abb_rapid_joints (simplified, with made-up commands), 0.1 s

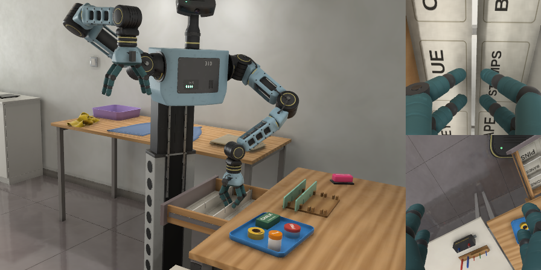R joints 15 125 -5 112 -54 89 105, 358 -405 1253, 0 0 -100, 0 100 0, 112, tips 19 -66 131, 19 66 131, -19 66 131, -19 -66 131. L joints 61 25 -122 102 -132 59 -53, 285 82 773, 1 1 -100, -87 -49 -2, 16, tips 19 16 131, 19 -16 131, -19 -16 131, -19 16 131. Torso joints 820. Base. Camera 1585 -885 1411, -83 52 -22, 52 85 5
T_ROB_R: MoveAbsJ [15.4,125.0,-4.8,112.1,-53.9,88.6,105.3], v10, fine, tool0;
T_ROB_R: g_MoveTo 111.7;
T_ROB_R: Set_thumb [18.6,-65.8,131.2];
T_ROB_R: Set_index [18.6,65.7,131.2];
T_ROB_R: Set_middle [-18.6,65.7,131.2];
T_ROB_R: Set_ring [-18.6,-65.7,131.2];
T_ROB_L: MoveAbsJ [61.2,24.9,-121.7,102.0,-132.2,58.7,-53.0], v10, fine, tool0;
T_ROB_L: g_MoveTo 15.9;
T_ROB_L: Set_thumb [18.6,15.8,130.6];
T_ROB_L: Set_index [18.6,-16.3,131.1];
T_ROB_L: Set_middle [-18.6,-15.7,130.7];
T_ROB_L: Set_ring [-18.6,15.7,130.7];
Set_torso [819.5];
Set_base [0.0,0.0,0.0];

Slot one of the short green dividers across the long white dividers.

T_ROB_R: MoveAbsJ [15.4,125.1,-4.8,112.2,-53.9,88.6,105.3], v10, fine, tool0;
T_ROB_L: MoveAbsJ [67.5,30.8,-120.4,108.9,-127.6,60.9,-56.5], v300, fine, tool0;
T_ROB_L: g_MoveTo 16.0;
T_ROB_L: Set_thumb [18.5,15.9,130.5];
T_ROB_L: Set_index [18.6,-16.5,131.0];
T_ROB_L: Set_middle [-18.6,-15.7,130.6];
T_ROB_L: Set_ring [-18.6,15.8,130.6];
Set_base [-0.1,-0.1,0.0];
